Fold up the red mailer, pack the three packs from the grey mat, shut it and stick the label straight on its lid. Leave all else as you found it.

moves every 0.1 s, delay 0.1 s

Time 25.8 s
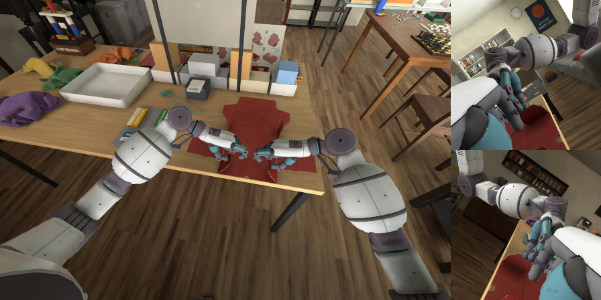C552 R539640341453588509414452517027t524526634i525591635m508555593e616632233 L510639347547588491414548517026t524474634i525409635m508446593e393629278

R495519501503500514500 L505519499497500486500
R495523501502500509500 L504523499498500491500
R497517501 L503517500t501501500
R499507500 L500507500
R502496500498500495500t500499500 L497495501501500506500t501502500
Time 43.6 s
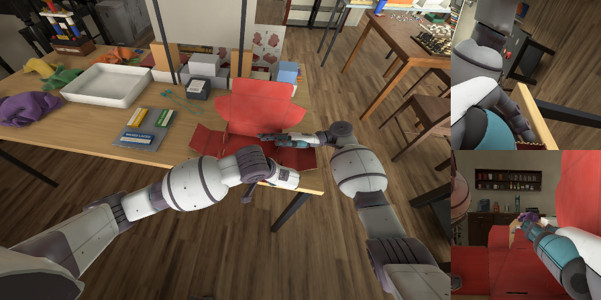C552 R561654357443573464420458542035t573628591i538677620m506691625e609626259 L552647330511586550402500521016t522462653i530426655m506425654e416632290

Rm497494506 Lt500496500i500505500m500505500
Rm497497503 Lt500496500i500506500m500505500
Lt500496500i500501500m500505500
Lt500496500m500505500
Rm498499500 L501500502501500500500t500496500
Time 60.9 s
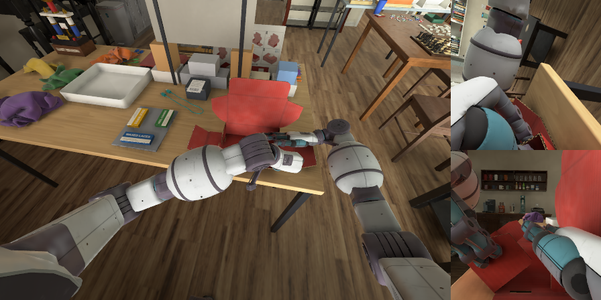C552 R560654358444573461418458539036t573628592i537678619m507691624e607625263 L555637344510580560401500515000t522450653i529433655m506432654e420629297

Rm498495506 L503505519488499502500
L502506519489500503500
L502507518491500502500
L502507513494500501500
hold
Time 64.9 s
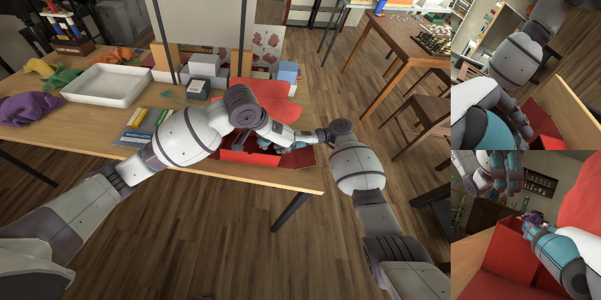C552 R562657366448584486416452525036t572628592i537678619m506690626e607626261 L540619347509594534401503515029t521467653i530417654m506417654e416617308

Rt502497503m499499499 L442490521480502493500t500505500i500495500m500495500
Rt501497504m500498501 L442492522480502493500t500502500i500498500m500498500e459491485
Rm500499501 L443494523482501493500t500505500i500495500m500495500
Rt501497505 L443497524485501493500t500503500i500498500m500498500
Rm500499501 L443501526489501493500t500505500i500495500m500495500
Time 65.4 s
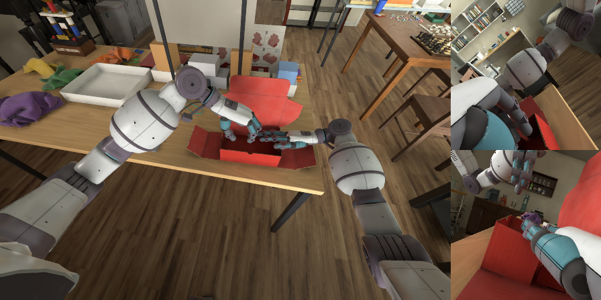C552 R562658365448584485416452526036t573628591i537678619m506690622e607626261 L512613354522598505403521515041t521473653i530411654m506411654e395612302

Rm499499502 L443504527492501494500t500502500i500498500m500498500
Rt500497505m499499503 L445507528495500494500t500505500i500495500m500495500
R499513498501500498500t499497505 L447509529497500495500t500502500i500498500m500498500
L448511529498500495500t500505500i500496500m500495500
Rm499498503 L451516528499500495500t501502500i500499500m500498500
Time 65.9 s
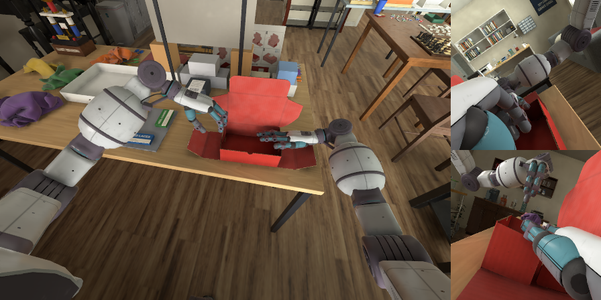C552 R562658365448584486416452526036t573628591i537678619m506691623e607626261 L485615366533594495407533514051t521478653i530406654m506406654e381609294

R498514498m499498504 L459525526499500496500t501505500i500496500m500496500
Rt500497505m499497504 L468535522499500497500t500502500i500498500m500499500
L478542518499500497500t500505500i500495500m500496500
Rm499497503 L486541514t500507500i500493500m500493500
Rt501497505 L494528508t500510500i500490500m500490500
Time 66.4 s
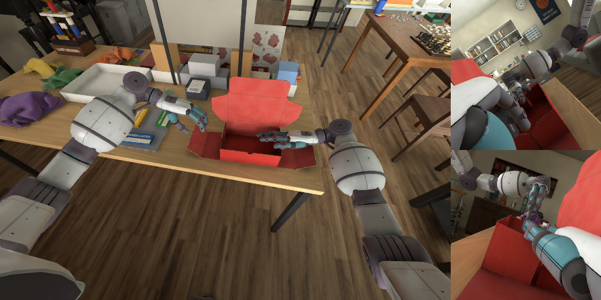C552 R562658366448584486416452525034t571628592i537678619m506689626e607626261 L468629377540591494410541514063t521483653i530401654m506401654e378610289

Rm499499502 Lt500511500i500490500m500489500
Rt501497505 Lt500510500i500490500m500490500
Rt501497504
Rt502496504m499499501
Rt502496505m499500500
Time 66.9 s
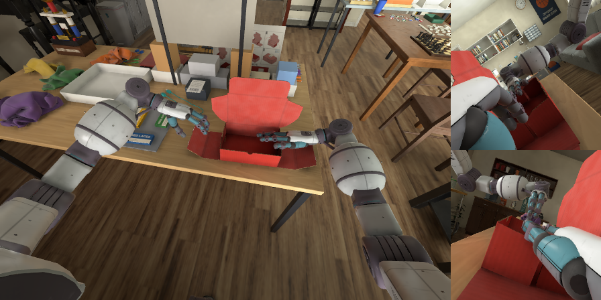C552 R562658366448584486416452525034t572629591i537678619m507689626e607626261 L467633378540592494410540514091t521497653i530386654m506386655e379612289

hold
Rt502496506m498499502 L501502503
Rt503496505m498499502 L501503504
Rm498499501
Rt502496505m498498502 L501502502
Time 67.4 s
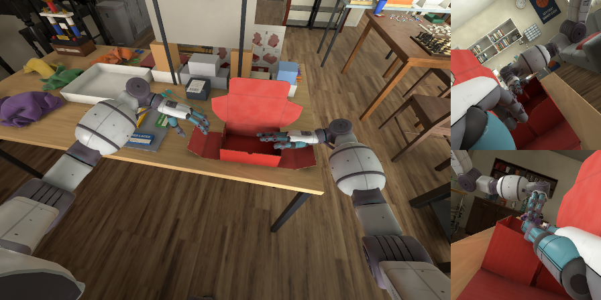C552 R562657366448584486416452525036t573628592i537678619m507691624e607626261 L467634378540592494409540514092t521498653i530386654m506386654e380612289

Rt503496505m498498502
Rm498498502
Rt503496504m497500499 L502504502500500499500t500502500i500499500m500499500
R498515498t504496503 L505512501499500498500t500503500i500497500m500497500
R498514498t503496504m497501497 L508519499499500498500t500501500i500499500m500499500
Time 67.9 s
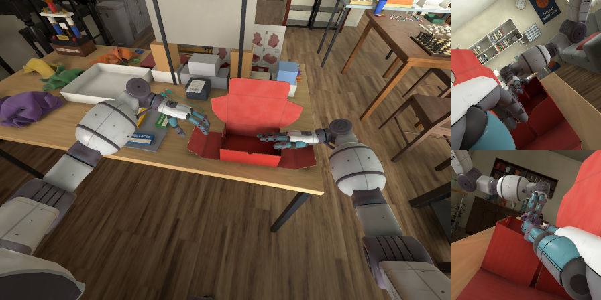C552 R562657366448584487416452525035t572628593i537678619m506687629e607626261 L467634378541591494410541514094t521499653i530385654m506385654e380612289

Rm498501497 L510522499499500498500t500503500i500496500m500496500
R499513498t503496503m498502496 L512519499500500498500t500501500i500499500m500499500
Rt504497503m498502495 L517513498
Rt503497503m498503494 L521507498500500499500t500496500i500504500m500503500
Rt502497503m498503494 L524503498499500497500t500495501i500502500m500501500
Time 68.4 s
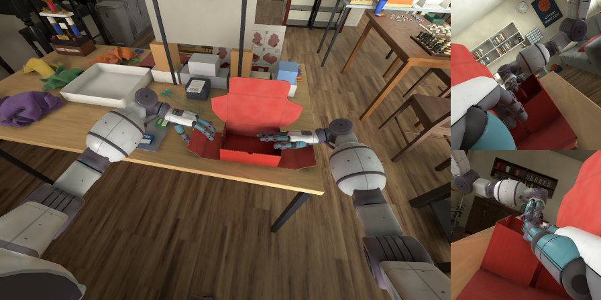C552 R562657366448584486416452525035t572628592i537678619m505689626e607626261 L474642377543590494411544513098t521501653i530383655m506383655e384617287

Rt503496504m499502495 L522500498499500495500t500498500
Rt503496504m500500498 L517494498499500492500t500499500i500503500m500503500
R498511497t505496504m500499501 L513486499499500492500i500506500m500505500
Rm500499503 L510479499499500493500m500505500
Rt502497504m500498503 L511474499499500496500i500506500m500505500e500498504
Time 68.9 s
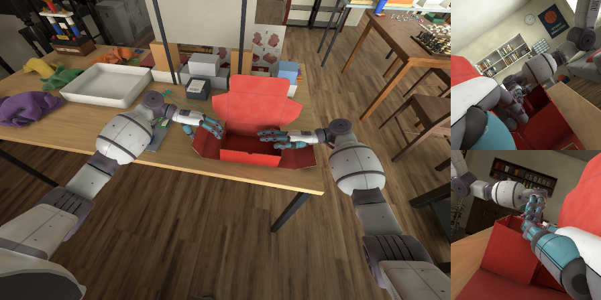C552 R562658365448584485416452526037t574627592i537678619m505692620e607626261 L483638375552585492416553513090t521499653i530389654m506388655e389621287

Rm500498504 L515474499i500506500m500505500e500496507
Rm500498504 L520475498500500501500i500505500m500507500
Rm501498504 L525479497500500503500i500505500
Rt500497504 L529483496501500504500i500505500m500505500
L532488496501500504500i500505500m500505500
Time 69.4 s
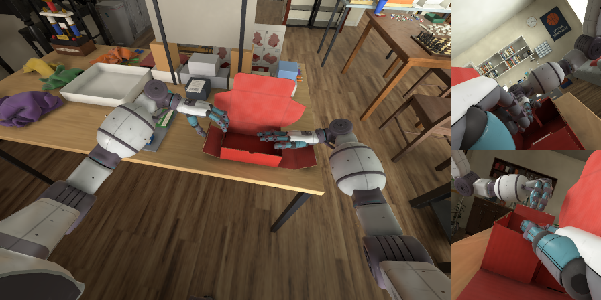C552 R562657365448584485416452526036t574627592i537678619m507691624e607626261 L491625374552585492416552513085t521502653i530398654m506396655e390619291

Rm499498503 L533492496500500504500i500505500m500505500
Rt500498504 L534496496500500503500i500505500m500505500
Rm499497503 L529500497500500502500i500505500m500505500
Rt501497503m498497503 L518502498m500505500
Rt502497503 L502504501t501492501m500501500
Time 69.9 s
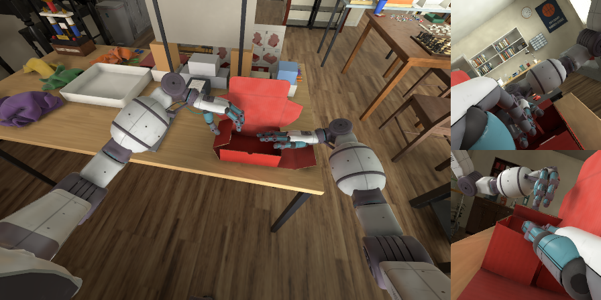C552 R562657365448584486416452526035t571628592i537678619m507689626e607626261 L506621372546589493412546513075t521500653i530406655m506404655e396618297

Rt503497503m499498502 L483502504500499497500t501488501i500504500m500501500
Rt502497504 L469500506499499496500t501484501i500507499m500503499
Rt502497503m499498502 L463497507499500495500t501486500i500508499m500505499
Rt503497503m499498502 L463495508499500496500t500489499i500505499m500505499
Rt502497503m499498502 L464496508499500496500t500493499i500506500m500506500
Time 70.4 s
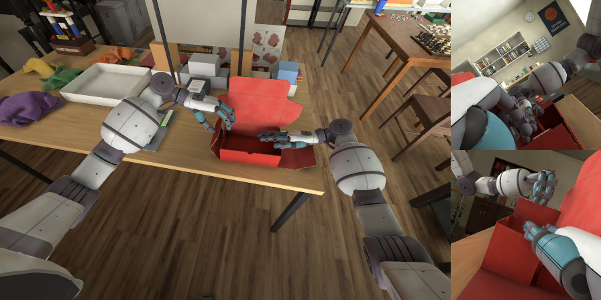C552 R562657365448584486416452526034t570629592i537678619m507687627e607626261 L495620373550587493414550513051t522483654i530414654m506409654e392617294

L463498507499500495500t500498499i500501500m500503500e483495491
R498510498t501498503 L462500507498500492500t500498500m500502500
Rm498499502 L462503508498500489500t500496500i500502500m500503500
R498509498t501498503m498500501 L463509510497500490500t499499501i500497501m500499501
Rt500498503 L465512513498500493500t499497500i500499501m500501501
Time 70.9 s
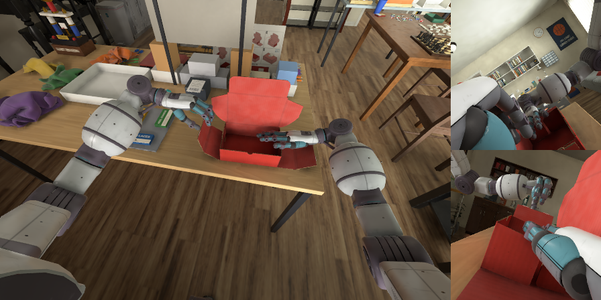C552 R562657365448584486416452525034t570629592i537678619m506687628e607626261 L477619376561579492422561512041t522477653i530417654m506414654e385617289

R499509498m499501499 L468516515499500496500t500495500
Rt499498503m500502499 L470518515500501497500t500494500i500502500m500503500
Rm500502499 L470518515t500495500
Rt499499503 L474515513499500499500t500495500i500501500
Rt499499503m499498503 L485509509i500502500m500501500
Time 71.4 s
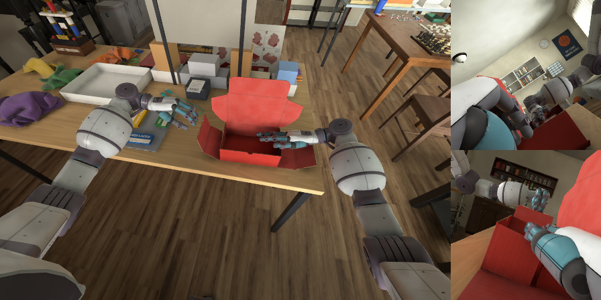C552 R562657365448584486416452525036t567629593i537678619m506692624e607626260 L461626383566574491427567512034t521470653i530417654m506416654e385617288

Rt498500502m499496505 L496505503t500501500i500499500
Rt498499502m499496504 Lt500499500i500499500
Li500499500m500499500
hold
Rt499499502m500502497
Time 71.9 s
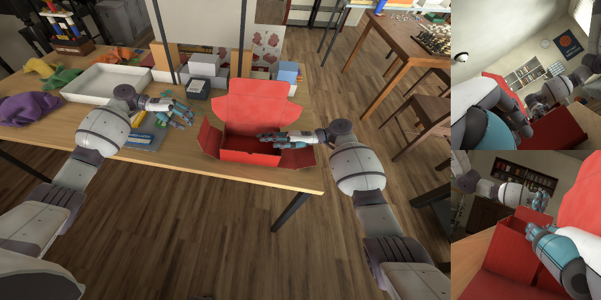C552 R562657365448584486416452525033t566629592i537678619m506687628e607626260 L458628384566574490427567511032t522468653i530416654m506416654e385617289

Rt499500502m500503496 L500501501
Rt498500502m500503496
Rt499499502
Rt502498501m499500500
hold
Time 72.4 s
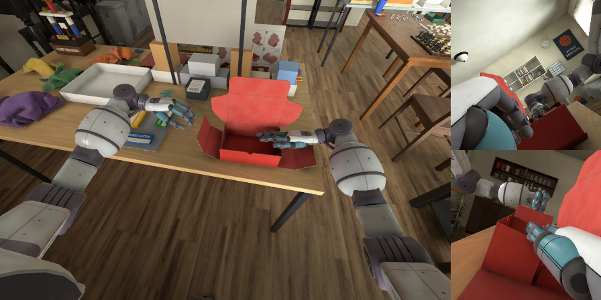C552 R562657365448584486416452525034t565630592i537678619m506692623e607626260 L458628384566574490427567511031t522468653i530416654m506416655e385617289

Rt504498501
Rt503498502
Rm499499502 L510507499500500498500
Rt502498502 L522515497499500495500e513511497
Rm499497504 L528522496501499494500e514516492
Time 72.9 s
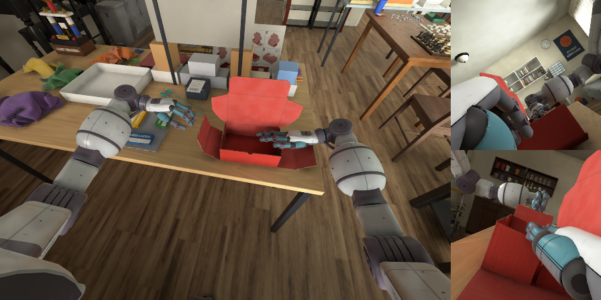C552 R562657365448584486416453525035t565630591i537678619m506692623e607626260 L461629383568573490428568511031t522468653i530416654m506416655e386617289

Rt501498502 L524522498504496496500e510516487
Rt501499502m500497504 L524515499508492498500
Rm500497504 L527504500509490498500
L529495501509490497500
Rt502498502m499499501 L529491503507492496500
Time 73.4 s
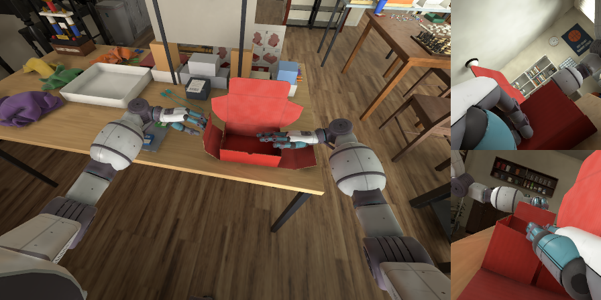C552 R562657365448584486416452525033t565630592i537678619m507690626e607626260 L474635383572569504431572510031t522468653i530416654m506416654e391625282

Rm499498502 L528492504506493495500
Rm499499500 L529494505505494494500
R499508499m499499501 L531498503504495494500
R499507499m498499501 L531499503503495494500
R499506498 L531501501503496497500e516510494
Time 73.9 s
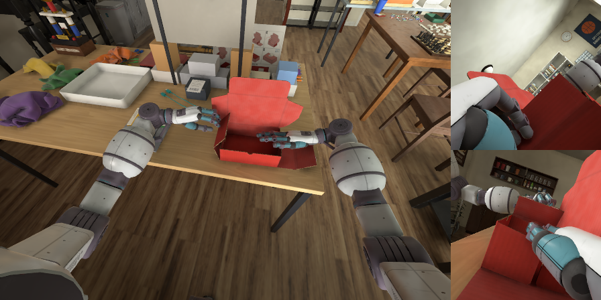C552 R562657365448584486416452525033t565630592i537678619m507689626e607626260 L488631385577562518436576510031t522468653i530417654m506416654e399632278

R499505498 L529503500503496500500e511507496
Rt502499502m499499501 L520503500503497501500i500499501e506504497
hold
Rt501499501
L500501501
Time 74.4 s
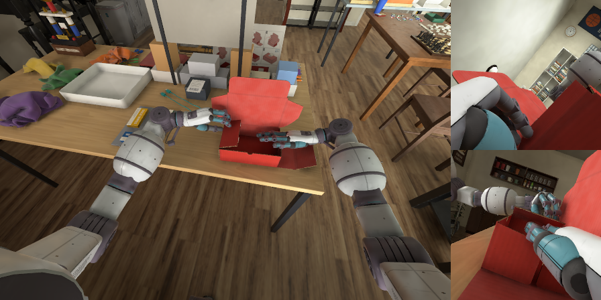C552 R561657365448584486416453525033t567630592i537678619m505689627e607626260 L498632386576560524437577510032t522468653i530416655m506416654e404636276

Rm500501500
Rt502499501 Li500501499
hold
R500505499m500497503
R499504499m500496504
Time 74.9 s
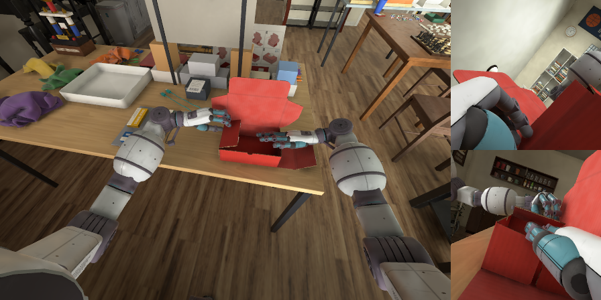C552 R562657365448585486416453525034t567630592i537678619m506691625e607626260 L498632386576560524437577510032t522468653i530415655m506416654e404636276

R499503499
Rm501501499 Li500502500
Rt500499500m501502498 L500501500
Rm501502498
Rm500501498
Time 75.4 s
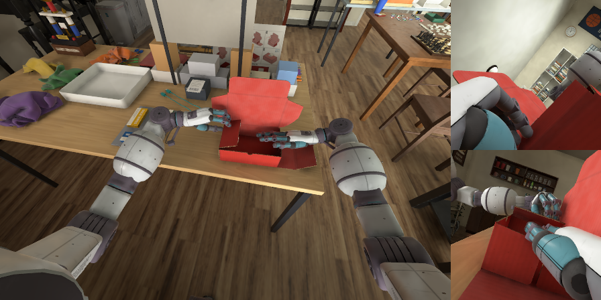C552 R561657365449585486416453526034t566629592i537678619m507690626e607626260 L498632385576560524437577510032t522468653i530416655m506416654e404636276

Rt501500501m500501498
Rt502500501m500500499 Li500502499
Rt500500501m500499500
Rm500499501
Rm500499502
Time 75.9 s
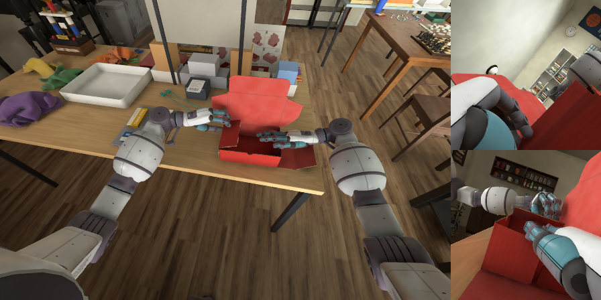C552 R561657365449585486416453526034t568629592i537678619m507690624e607626260 L498632385576560524437577510031t522468653i530416654m506416654e404636275

Rt498500501m499499502
Rt498500501 L502501500501499503500
R500502500501500500500t498500501 L504501499504498510500i501502500
Rt498500501 L506501499506497516500
R500503500501499499500t498500501 L506501498507496519500
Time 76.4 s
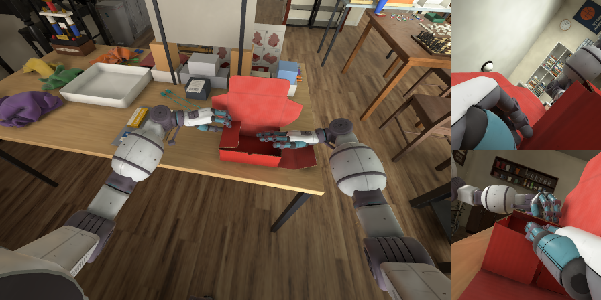C552 R562657365448585486416453525034t567630592i537678619m506690625e607626260 L499632385571565527430571511031t522468653i530416654m506416654e402635276

R499503500t498500501 L506502498508496519500
Rm501500501 L506503498509496518500
L506504498510497517500i499501501
Rm501499501 L505505498510496517500
L505506498511497517500i499500500
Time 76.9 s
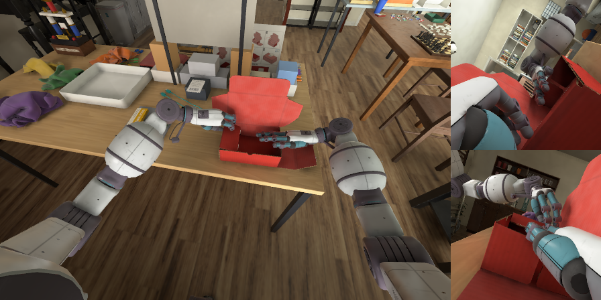C552 R561657365449585487415453524034t566630592i537678619m506690625e607626260 L501634385546578542411544514031t522468653i530417655m506416654e393628279

R500503500500500500500t499500500 L504506498511497517500
L504505498511498517500
L503503498510499517500
L504502499509500518500i501500500
Rt499500501 L504502499509500518500
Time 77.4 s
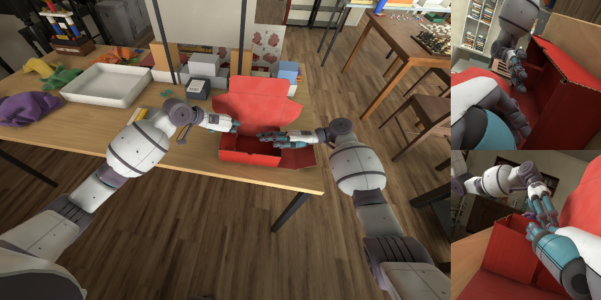C552 R561657365449585487415453524033t565630592i537678619m507689626e607626260 L501635384520579558402514515031t522468653i529417655m506416654e390624283

L504502499509500518500i501499500
L503502499509500518500
Rt499500500m499500500 L503505499510500517500
L502510498512501515500
L500513498511503509500m500503500
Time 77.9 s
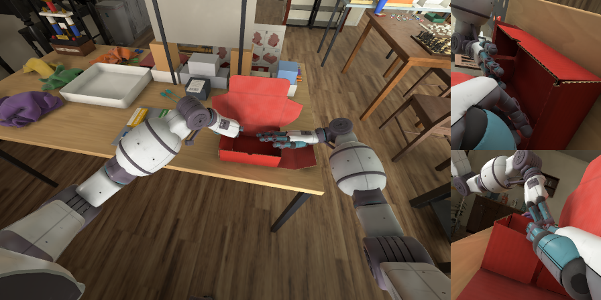C552 R561657365449585487415453524033t565630592i537678619m506689626e607626260 L502637384497571571403481515032t522468653i530416655m506416654e393622289

L497511499506504498500t500496499i500502499m500501499
L494509500501505489500t500494499i500504499m500501499
L493508501498506485500t500494499
L493508501498507485500m500501500
L493509502498506485500t500497499i500503500e481496485
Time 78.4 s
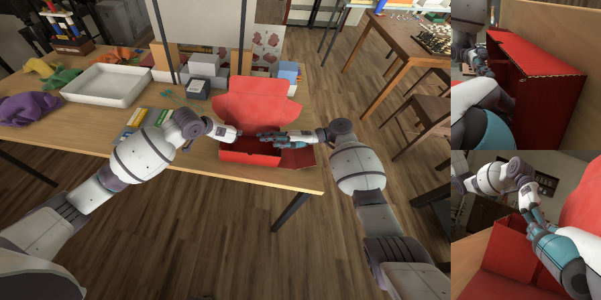C552 R562657365449585487415453524033t564630591i537678619m506690626e607626260 L501640384509566575403489521025t522463652i530418654m506417654e387622284

Rm501500500 L493511502497506485500t501496499i500504499m500501500e483496486
L493511501497506485500t500496499m500501500
L493509502498505487500t500495499i500506499m500502500
L495509502500503492500i500507499
L498507502t501495499i500508499m500502500
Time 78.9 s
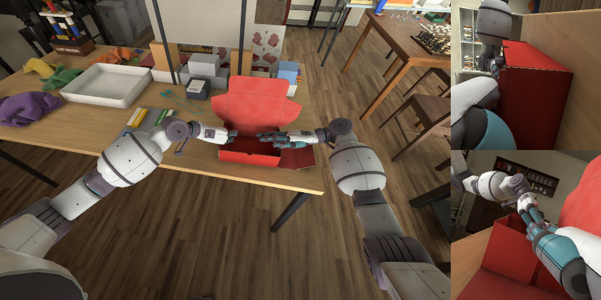C552 R562657365449585487415453524033t564630591i537678619m507690625e607626260 L499644384531563571405513530021t521459651i529417654m506420654e380620278

L499507501501500500500t502495499i500509498
Rt500500501 L499508501501500501500t502493499i500510498m500502500
Rm499499501 L499509501502500502500t502492498m500502499
L500510501502500503500t502491498i501510498m500503499
L501512501502500504500t503490497i501510497m500503499
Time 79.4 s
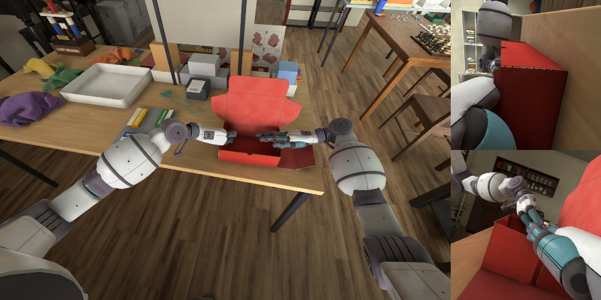C552 R562657365449585487415453524033t565630592i537678619m506689626e607626261 L499645385531562573405512530016t520458651i529421654m506422653e379620277

Rt501499500 L501513501503501504500t503489497
Rt502499500 L501513501503501504500t503488497i500509498m500502500
Rt501499500 L501513501504501504500t503488497
Rt501500501 L502513501504501504500t504486497i500509498m500502500
Rm500501500 L502513501505501504500t505485495i500509497m500503499
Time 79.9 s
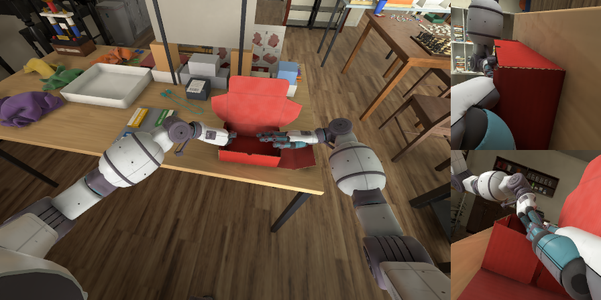C552 R562657365449585486415453525033t564630591i537678619m506689626e607626261 L499645385526563573405504530009t519455651i530427653m506426653e380620279

Lt505484495i500509497m500503499
Rt503499500m501500500 Lt505483494m500503499
Rm501500500 Lt505483495i499509497
Rt503499500m501499501 L502512501504502499500t505482494i499510497m500502500
Rt504499500 Lt505481494
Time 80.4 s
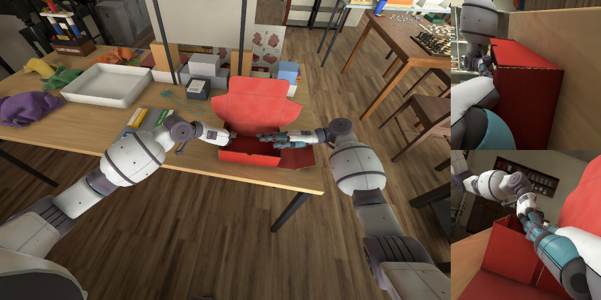C552 R562657365449585487415453524034t569629592i537678619m507690626e607626261 L499646385523564573404501529005t518454651i529429653m506429652e381620280

Rt504498500m500501498 Li500510496
Lm500502499
Rt497501501m499502497 Lt505483494i500509496m500501499
R495505501t493502501m499502496 Lt505488496i500505498m500499500
R489506502t498501500m499503495 Lt504491498i500503499m500498501
R484507503t495502500m499503495 Lt504494499i500502500m500498501
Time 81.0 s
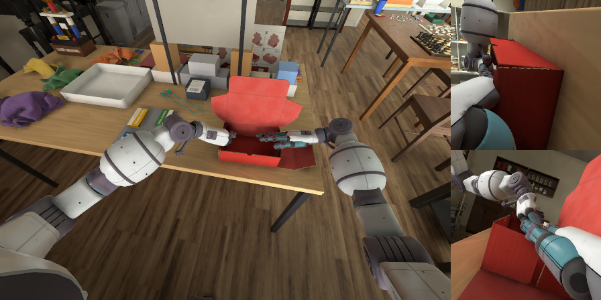C552 R561657366449585487415453524034t573628591i537678619m506688629e607626261 L499646385523564573404501530005t518454651i529429653m506429652e381620280

R485506503t499500501m499503494 Lt504495499i500501500m500498501
R490497502t501499501m500503493 Lt504496499m500498501
R496484501t502498501m500504492 Lt503496499i501500500
R505469499503500501500t501499501m500504491e512496495 L503511501505501500500t503497499i501499500
R513460496506501502500m501500500 L503511501506501501500i500499500m500499500
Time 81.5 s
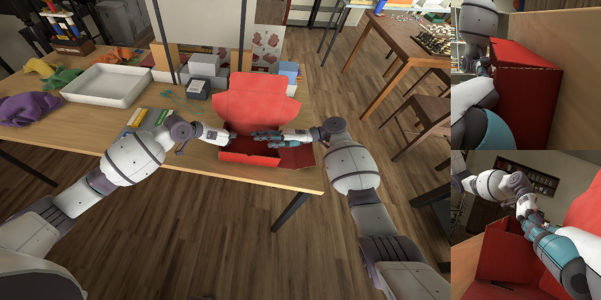C552 R555655366449585486415453525035t572628592i537678619m506690624e605627261 L499646384523564573405501530009t520456652i529429653m506426653e381620280

R520458493507501504500m500497505 L503512500
R522457492508500505500m500497505 L502513500506501500500t502496500
R528459493508500504500m500498504 L501514501506501499500t501497500
R533464493508500502500m500500501 L501515501507501499500
R540475493507500501500 L501516501
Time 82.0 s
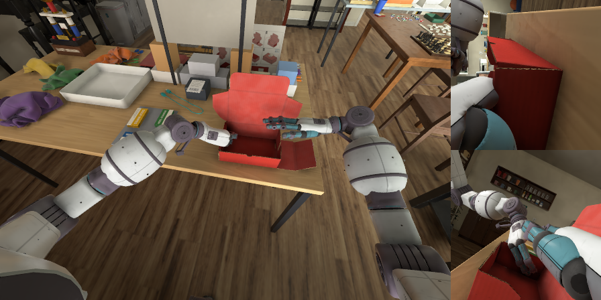C552 R564633363445583498418446519036t573628592i537678619m506690625e613625256 L499646384523564573405499531010t521457652i529427653m506426653e381620280

R546485494506500499500 L501517501508501499500
R549492496505499497500 L501517501
R548495497504499496500
R532498499
R514500500
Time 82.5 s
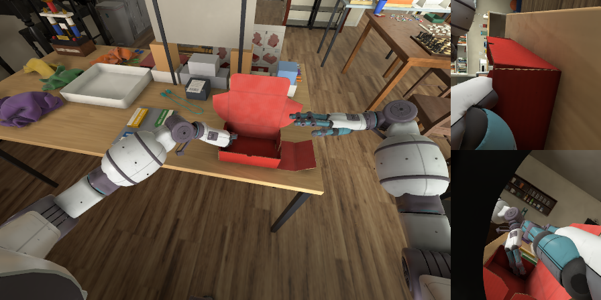C552 R587625360447584507417446512035t573628592i537678619m506689626e623620252 L500647384523565573405499531010t520457652i529427653m506426653e381620280

R501501502500500499500 L500514502508500499500
L500512502507500500500
L500510502507500500500
L501508502507500500500
L501507502506500499500
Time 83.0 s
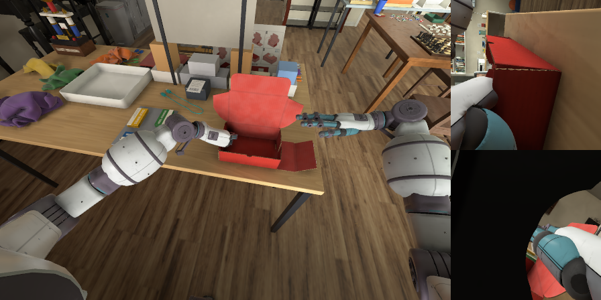C552 R590624359448585508416447512035t573628592i537678619m506689626e625619251 L499647384522565572405498531009t521456652i529427653m506426653e381620281

hold
L500508502
hold
hold
hold
hold
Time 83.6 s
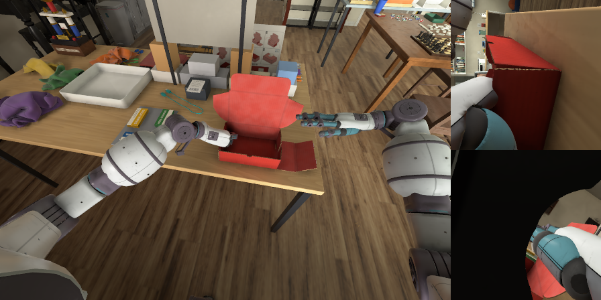C552 R590624359448585508416447512035t573628592i537678619m506689626e625618251 L500647384522565573405498531009t521456652i529427653m506426653e381620280

R500502503
R500503503
hold
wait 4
Rt507495502i499496505m500499502
Rt525468520i497483517m500487512
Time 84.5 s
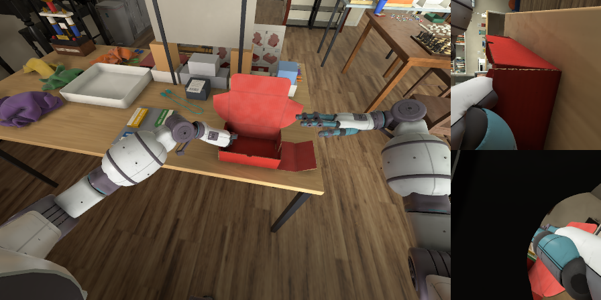C552 R590625360448585508416447512036t573628592i537677619m506689626e624618251 L500647384522565573405498530009t521456652i529427653m506426653e381620280

Rt521432543i495473524m500473521
Rt485402555i494465525m500455523
Rt430393540i496475515m500460515
Rt430425517i498481509m500474507
Rt456464500i499490504m500487502
